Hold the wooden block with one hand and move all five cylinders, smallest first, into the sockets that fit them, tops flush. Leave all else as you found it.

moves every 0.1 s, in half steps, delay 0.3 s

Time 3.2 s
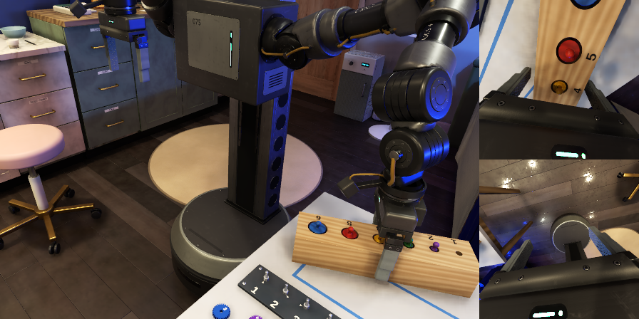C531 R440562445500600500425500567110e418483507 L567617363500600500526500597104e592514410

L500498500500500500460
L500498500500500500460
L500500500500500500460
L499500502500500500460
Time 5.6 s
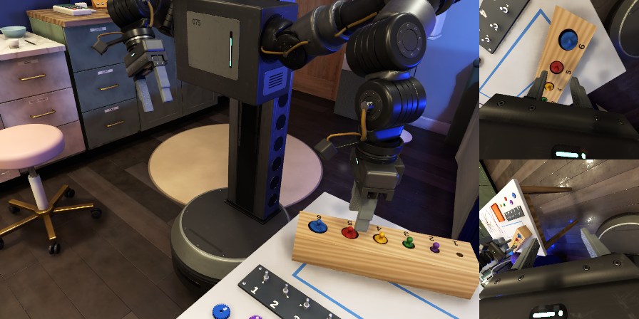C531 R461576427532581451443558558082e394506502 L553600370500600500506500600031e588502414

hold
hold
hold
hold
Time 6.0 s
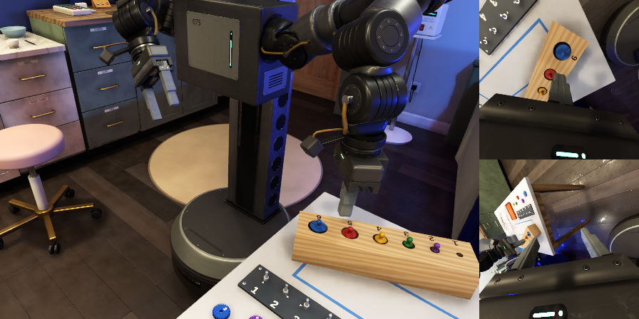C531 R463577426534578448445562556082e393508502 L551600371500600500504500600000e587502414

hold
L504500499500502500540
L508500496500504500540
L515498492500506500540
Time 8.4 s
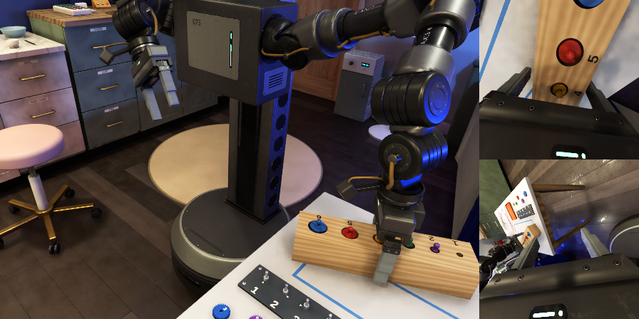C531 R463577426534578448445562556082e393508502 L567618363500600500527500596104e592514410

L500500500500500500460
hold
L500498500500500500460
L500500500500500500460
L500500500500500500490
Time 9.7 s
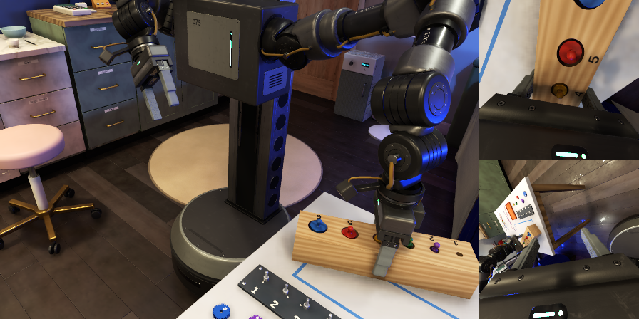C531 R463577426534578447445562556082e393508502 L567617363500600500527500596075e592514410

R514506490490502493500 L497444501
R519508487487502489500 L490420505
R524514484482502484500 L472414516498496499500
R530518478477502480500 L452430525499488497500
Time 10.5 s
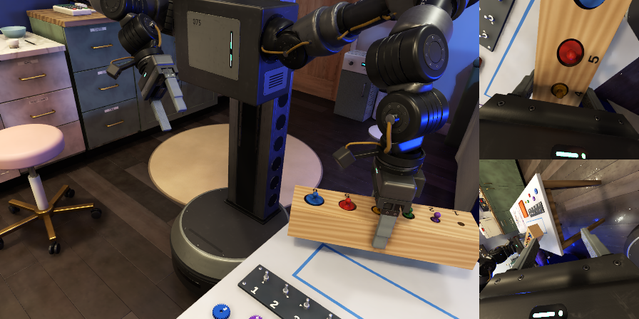C531 R470580421543563436456577546082e389522498 L560601366501600499521500598075e589503415

R533518475474502477500e498596487 L410482545500466500500e464486489
R536520473474502477500e514560481 L408482547500466500500e456482486
R537520474474502477500e546496468 L410484547500466500500e452480487
R537518474474502477500e575460454 L412486546501466503500e447480488
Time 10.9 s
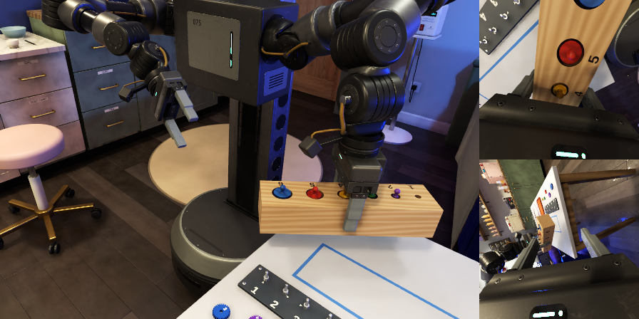C531 R478585414550544425470590532082e387541494 L545599373500600500495500600075e584501413

R533516475474502477500e592468447 L414486546501466503500e442480490
R529516475476502478500e598494449 L410484545499464502500e438478491
R523512480479500481500e587514458 L415484543499468502500e439478495
R521508486481500486500e568522469 L425484537499474502500
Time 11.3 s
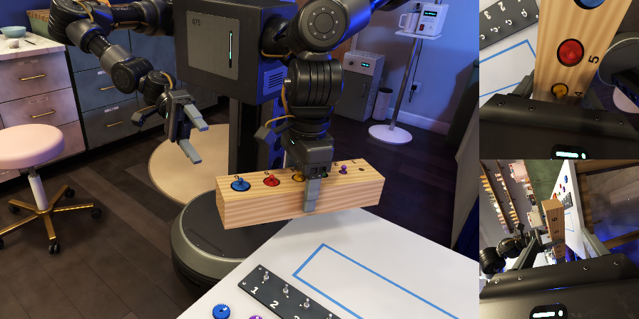C531 R485589409554521418486598516082e401538486 L527597383501600500469500595075e573497410

R517506493487500489500e548524480 L447488529500480500500
R511502497492500493500e526518489 L467490519500488500500e479502493
R504500499 L484492510e496508492
Le503504497
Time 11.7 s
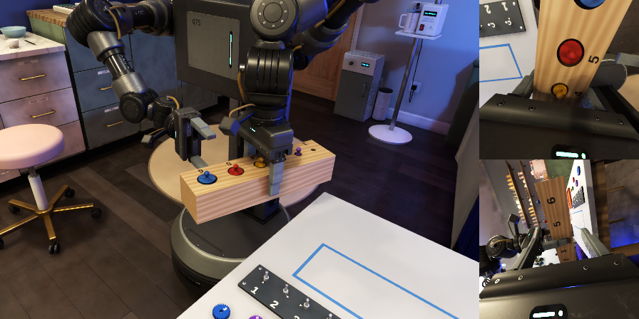C531 R490592405555503416498600502082e415542480 L511595390500600500449501586075e560493409

hold
hold
hold
hold
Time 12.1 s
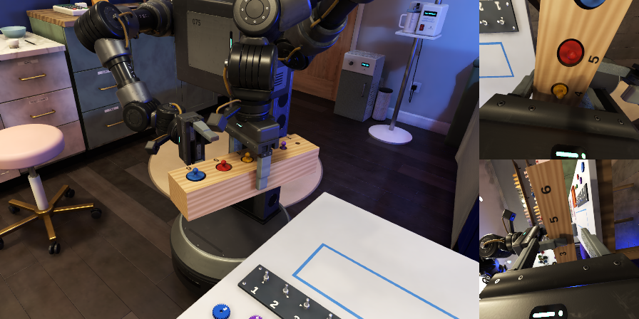C531 R491592404555500416500600500082e417543479 L508595392501600500446500584075e560494408

L500492500
hold
L499490502
hold
hold
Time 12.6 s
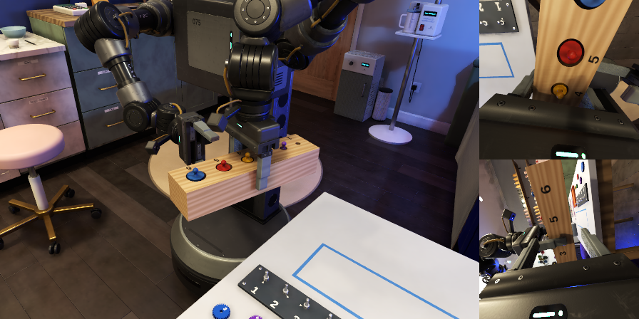C531 R491592404555500416500600500082e417543479 L508595392500600500446500584075e560494408

hold
R511498487e501508498
R520496471501502498500e501522498 L499494502
R526496458e505532497
R528498456e507538498
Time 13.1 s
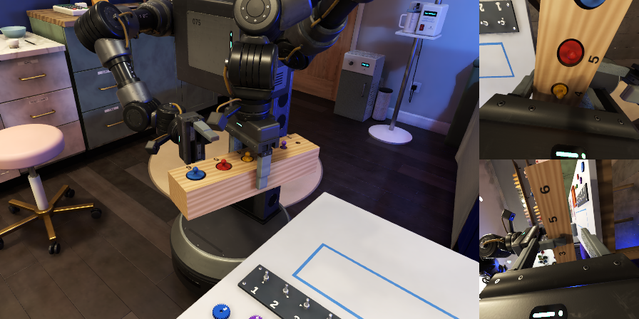C531 R492592403555500416500600500082e417543479 L508595392500600500446500584075e560494408

R525498460e510536495
R520500471e508534496
R512498483e505520497
Re500508500
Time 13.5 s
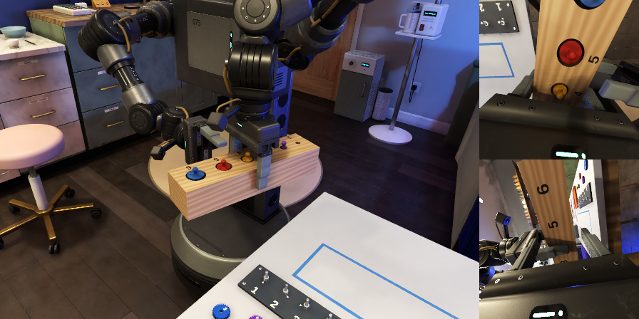C531 R497591395554500416501600500082e418551478 L508595392500600500446500584075e560494408

hold
R499500504500500500460
R499498502500500500460
R499498502500500500460
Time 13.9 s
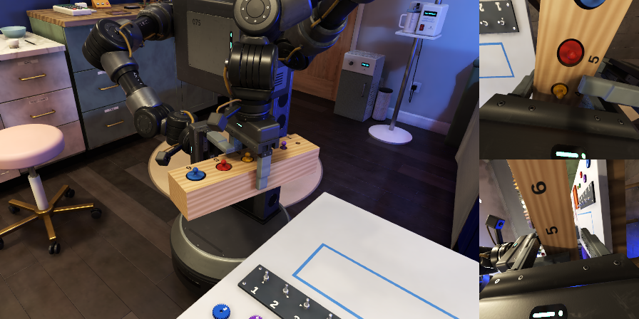C531 R499592392554500416501600500082e419553478 L508595392500600500446500584075e560494408

R499498502500500500460
R499500502500500500460
R499498502500500500490
R499498502500500500490
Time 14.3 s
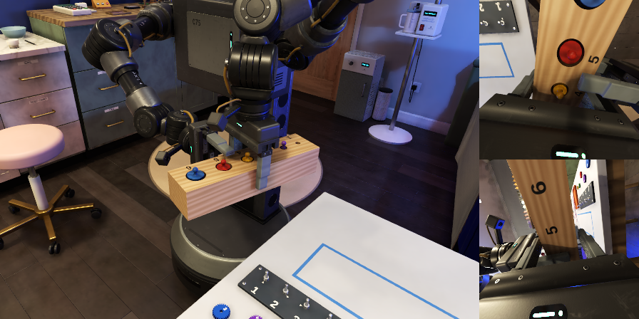C531 R499592392554500416501600501060e419553478 L508595392500600500446500584075e560494408

R499498502500500500490
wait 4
L499498502500500500517
hold
hold
L501496503
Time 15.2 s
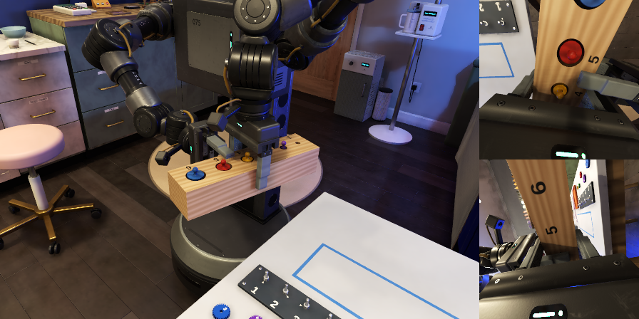C531 R499592392554500416501600501060e419553478 L508595392500600500446500584075e560494408

hold
hold
L505494504
L512484508
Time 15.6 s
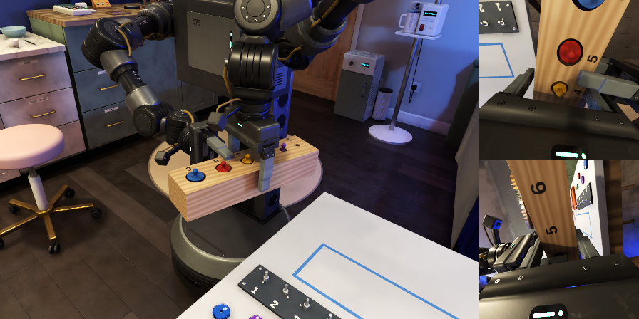C531 R499592392554502416499600502060e419552478 L508594392500600500446500584092e560494408

L526466519
L542446528
L554440536500500500460
L563446541501500498460
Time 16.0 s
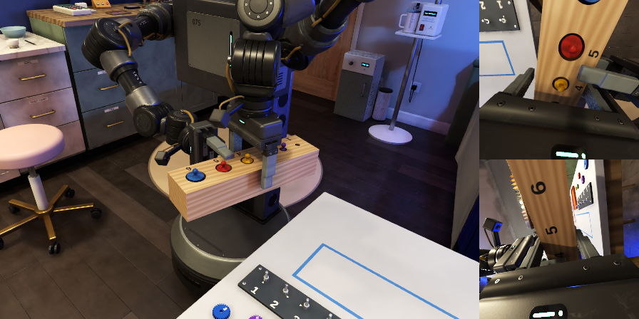C531 R499592392554501416500600501060e419553478 L511590394500600500446500584092e564492410

L559462538503500499460
L547480530503502499460
L529492520501502498461
hold
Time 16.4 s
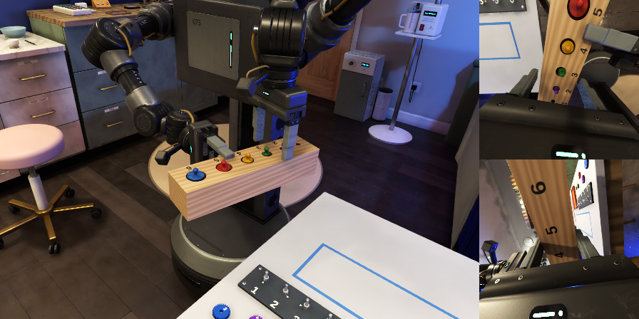C531 R499592392554501416500600501060e419553478 L522581401500600500446500584065e578490419

hold
hold
hold
hold
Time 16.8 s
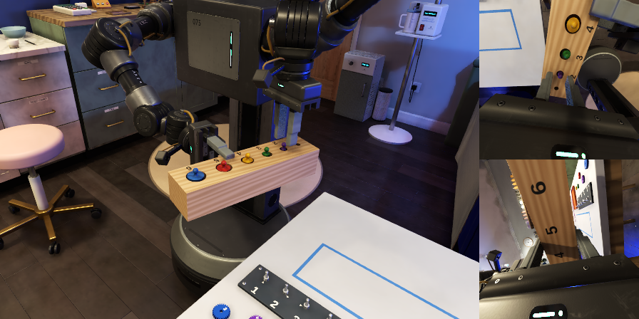C531 R499592392554501416500600501060e419553478 L526580403501600500446500584026e582490421

L501506504502500501500
L500514506
L500520506502500501500
L499518504501498503500
L499510504
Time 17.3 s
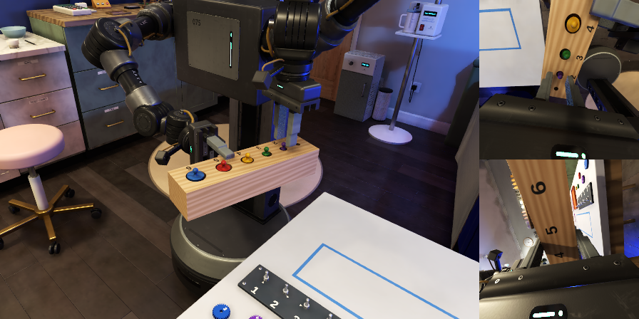C531 R499592392554501416500600501060e419553478 L526581403501600501446499584026e582491420

L501502504500500500500
hold
L499498502500500500482
hold
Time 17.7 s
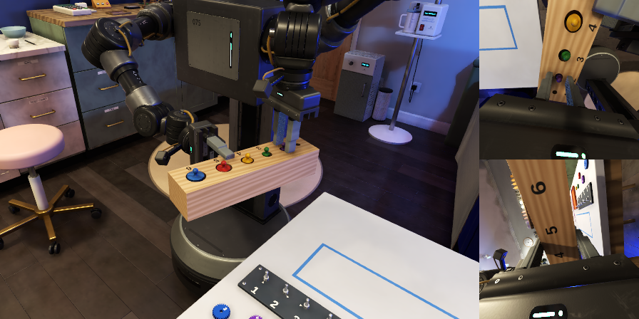C531 R499592392554501416500600501060e419553478 L526584404500600502446498584026e583493419

hold
hold
hold
hold
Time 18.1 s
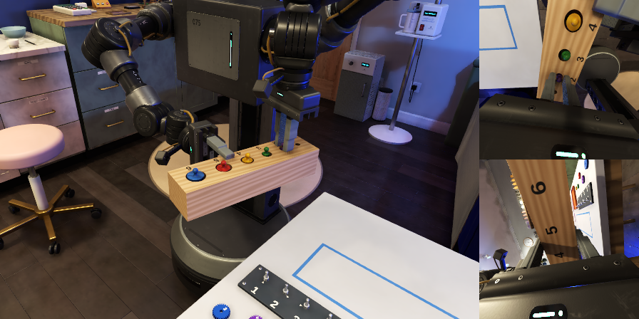C531 R499592392554501416500600501060e419553478 L526584404500600502446498584009e583493419

L499480502
L499460502
L499440502
L503434503
L515452511
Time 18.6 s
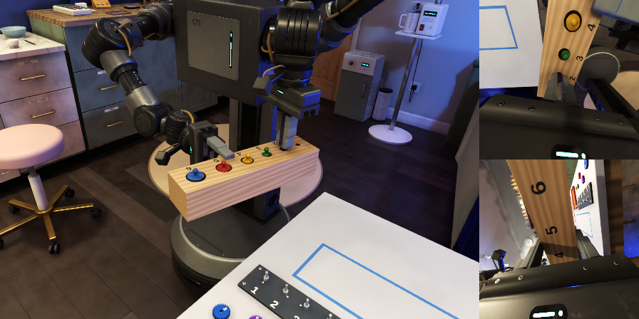C531 R499592392554501416500600501060e419553478 L526579404500600502446498584009e583491420

L529474520
L536494524
L535502523
L522504515
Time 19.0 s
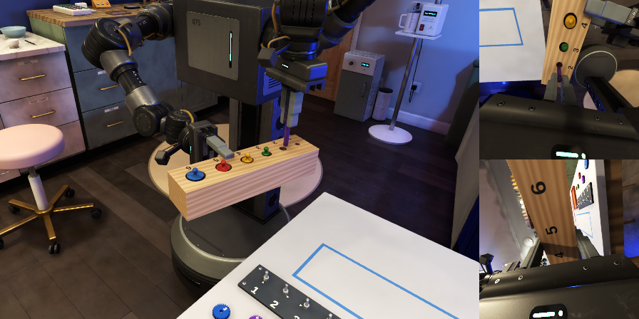C531 R499592392554501416500600501060e419553478 L529571406499600502446498584009e587487427

L510504507
hold
hold
hold
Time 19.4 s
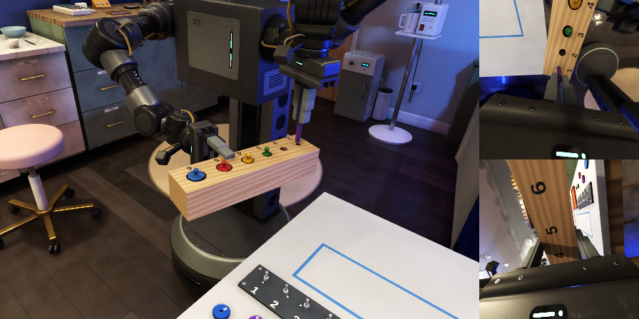C531 R499592392554501416500600501060e419553478 L534571409499600502446498584009e593490429

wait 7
L501498504
hold
hold
hold
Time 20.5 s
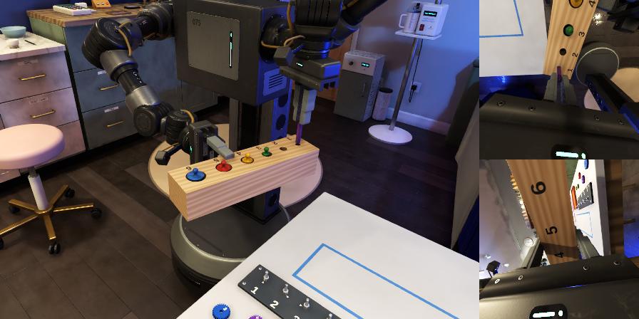C531 R499592392554501416500600501060e419553478 L534572409500600502446498584009e592490429

hold
L501502504
L503504505
L503508505
L501508504
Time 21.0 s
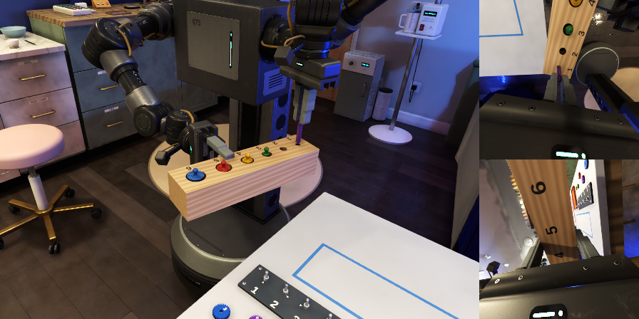C531 R499592392554501416500600501060e419553478 L534572409500600502446498584009e593490429

L499510502
L497510501
L499512502
L499512502
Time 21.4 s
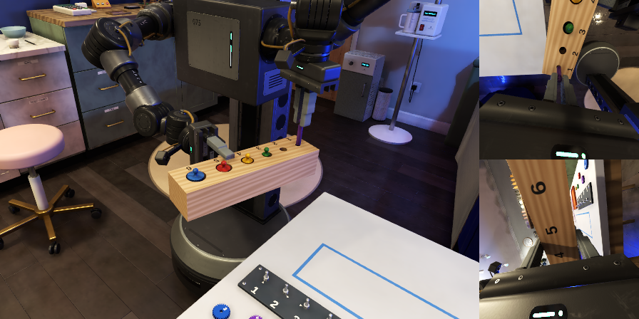C531 R499592392554502416498600501060e419552478 L534574409500600502446498584009e593491428

L501514503
L501514504
L499514504
L499514502
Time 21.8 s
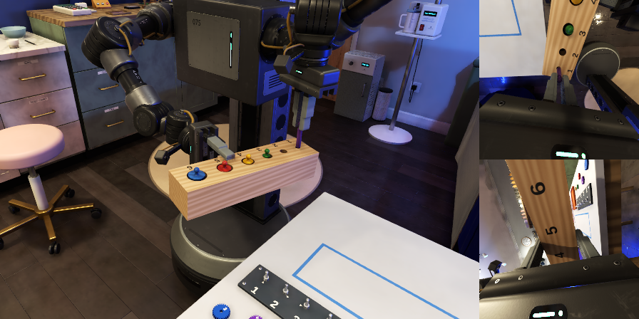C531 R499592392554502416497600501060e419552478 L534576409500600502446498584009e593492427

L499514502
L501514503
L501514503
L499514502
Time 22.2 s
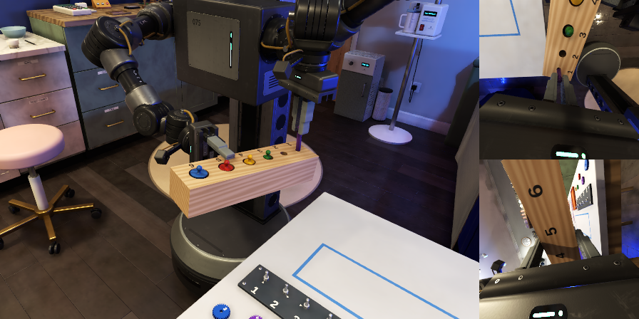C531 R499592392554502416497600500061e419552478 L534578409500600502446498584009e593493426

L499512504
L499512504
R499498502500500500500 L499498502
hold
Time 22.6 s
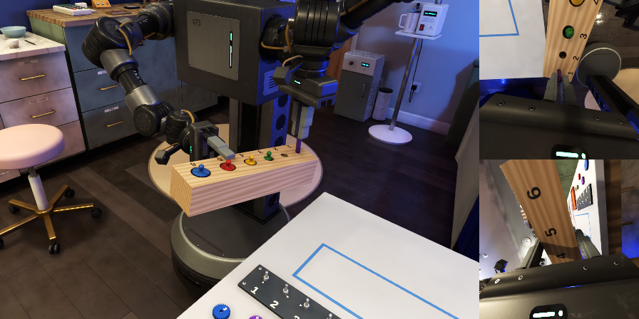C531 R499593392554502416496600501063e419552478 L534581410500600502446498584009e593494424

hold
hold
hold
hold
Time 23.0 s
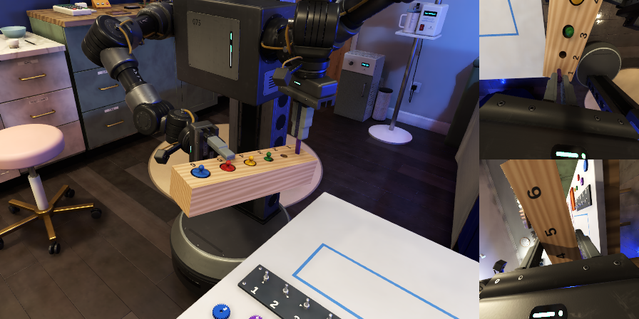C531 R499593392554504416496600501062e419551478 L534580409500600502446498584009e593494424

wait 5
R499494502499500496500 L501494503
R499494502500500494500 L501492503498500499500
R499494502499500489500 L499488504496500501500
R501494503500500487500 L499486504495500503500
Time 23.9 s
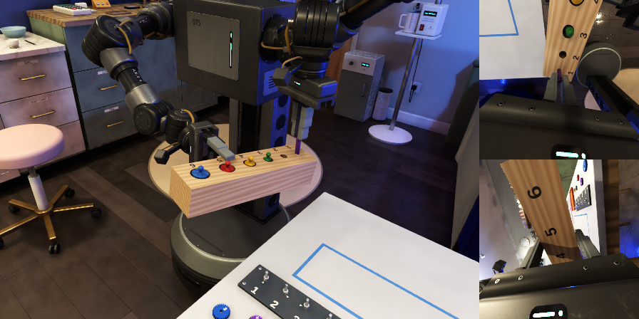C531 R499593392554504416496600502062e419551478 L534580409500600502446498584009e593494425

R499494502502500486500 L499484504495500503500
R501494503502500486500 L499484504495502503500
R499494502502500488500 L499486504495502503500
R499494502502500488500 L499486504495500503500
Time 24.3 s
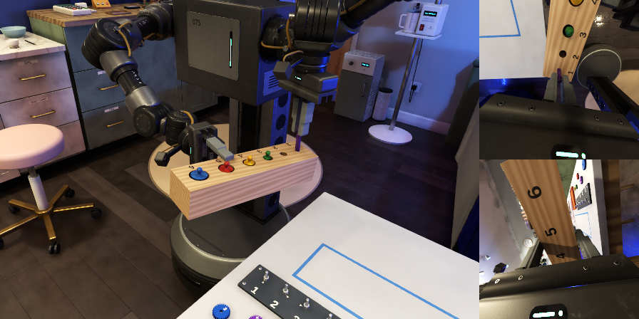C531 R499593392554502416502600503062e418553478 L534578410498600499446500584009e594493427

R499494502501500490500 L499490502
R501494503500500492500 L499492502497500501500
hold
hold
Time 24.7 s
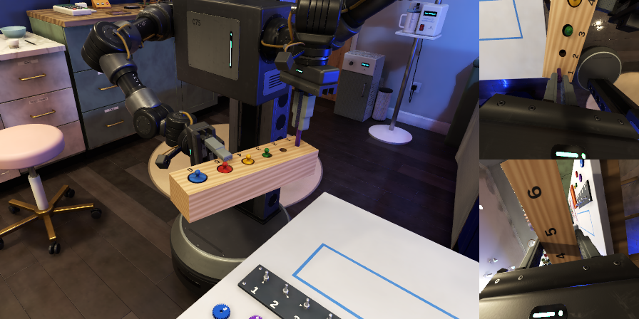C531 R499593392554501416508599506062e418555479 L534575410497600496446501584009e596493429

hold
L499502502
L499506502
L499508502
L500508500
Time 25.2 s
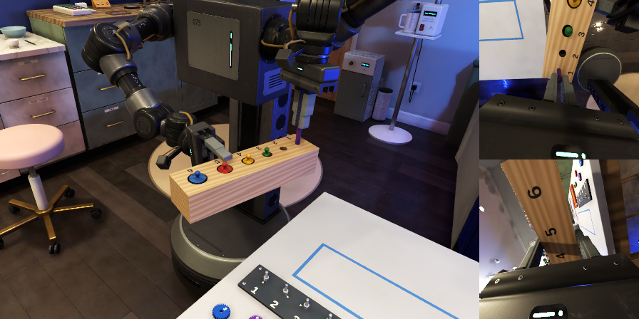C531 R499593392554501416509599506062e417555479 L534575410496600496446502584009e596493429

L500510500
L499510502
L499510502
L499510502
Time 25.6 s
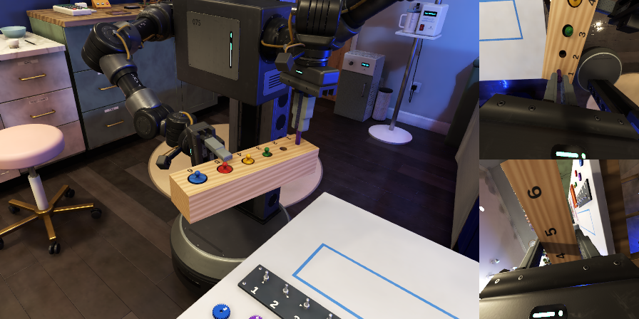C531 R499593392554501416508599506062e417555479 L534577410496600496446502584009e596494428

L499510502
R499498502500500500500 L499498502
hold
hold
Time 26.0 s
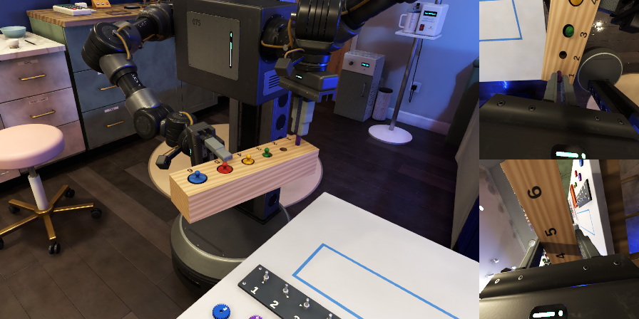C531 R499593392554501416508600506062e417555479 L534579410496600496446502584009e596495426

hold
hold
hold
hold
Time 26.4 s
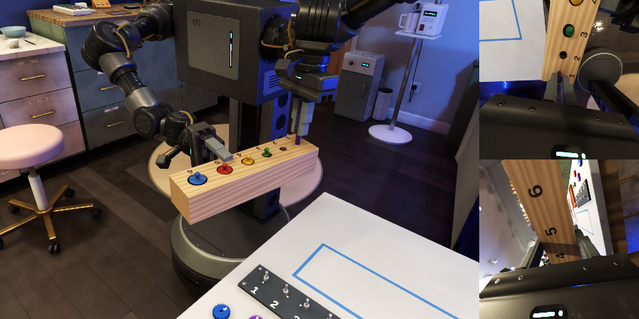C531 R499593392555502416507600507061e417555479 L534579410496600496446502584009e596495427

L499498502
L497500501
L497504501
L497506501
L499508502
L499510504
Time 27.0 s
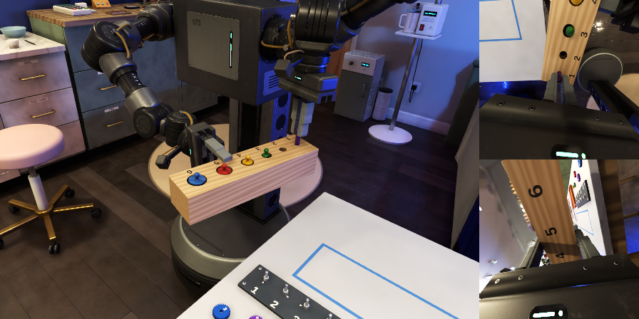C531 R498594392554502416506600507061e417555479 L533580409496600496446502584009e595495426

L501510504
R499498502500500500500 L499496502
hold
hold
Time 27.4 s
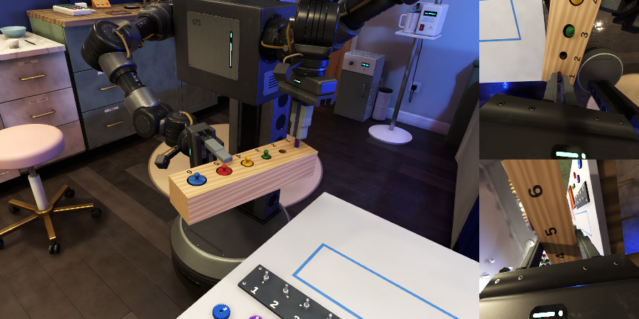C531 R498594392555503416504600506061e417554479 L533581410496600496446502584009e595495425

hold
hold
hold
L501498503500500500496
L501498503503500503500
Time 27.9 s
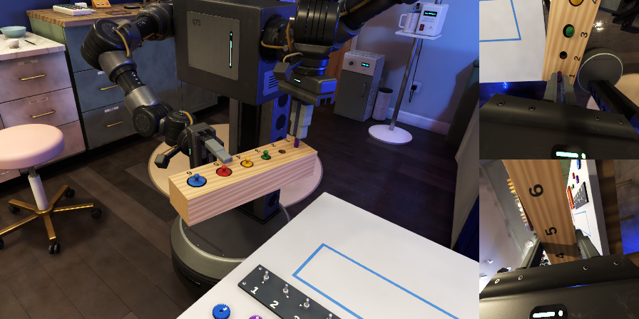C531 R498594392555504416503600507061e417553479 L533580409496600496446502584009e595495426

L502500501505500506497
L502502501
L499504502
L499506504500500500500
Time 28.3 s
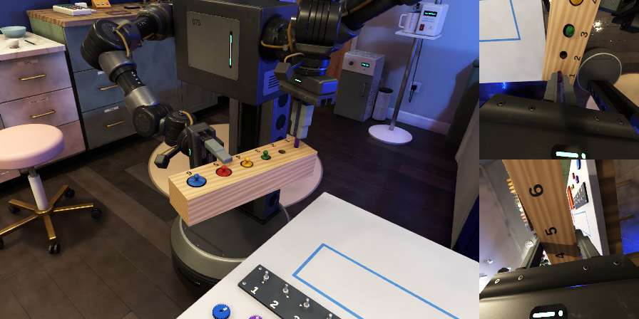C531 R498594392554504416503600507061e417553479 L534580409494600497446499584009e597497426

L499508504
L499508502
L499510502
L499510502
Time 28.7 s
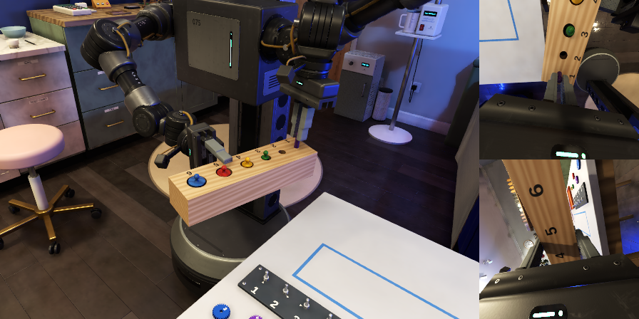C531 R498594392555504416503600507061e417553479 L534582409494600498446498584009e597498425

L499508502
L499508502
L501510503
L501510503
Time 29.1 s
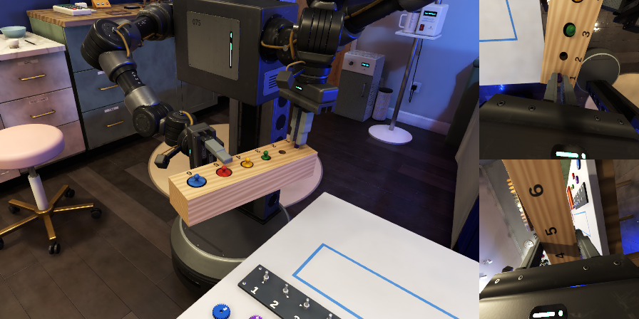C531 R498594392554504416503600507061e417553479 L533584409494600498446498584009e597499424

L499508502
L499504504
hold
hold
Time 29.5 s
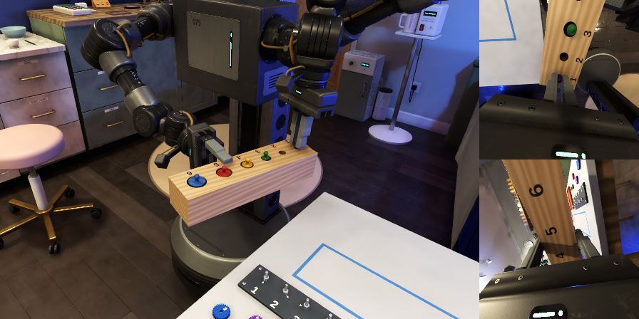C531 R498594392554504416502600507061e418553479 L534586409494600498446498584009e597500423

hold
L499502502
L499504502500500500517
hold
hold
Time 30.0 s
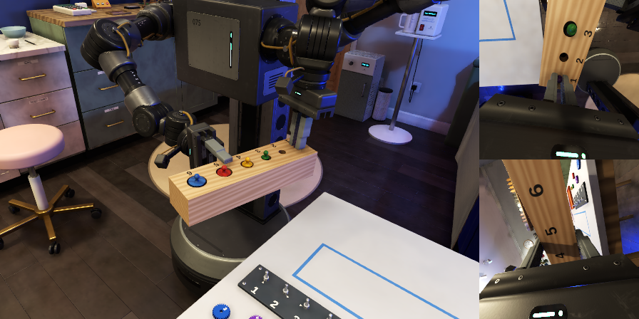C531 R498594392555504416503600507061e417553479 L533587410494600498446498584009e597500423

hold
L497498501
L487492494501500498500
L471488485503498499500
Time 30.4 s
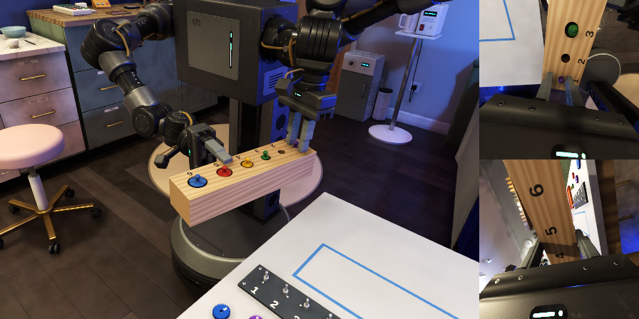C531 R498594392555504417502600507061e417553479 L533587410494600498446498584026e597501422

L452486472505498497500
L441488467506498495500
L437496466504498495500
L444504470503498497500
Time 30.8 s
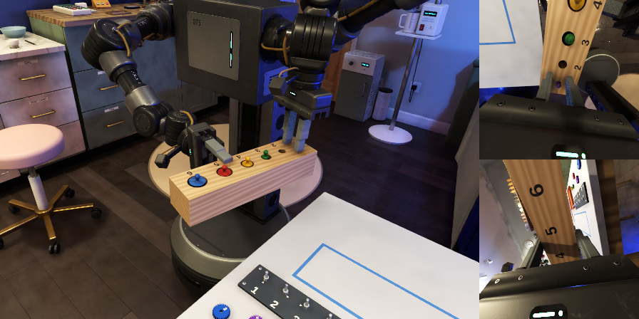C531 R498594392554504416503600507061e417553479 L527585405495600501445497584026e589496420

L460508479503498499500
L478508489
hold
hold
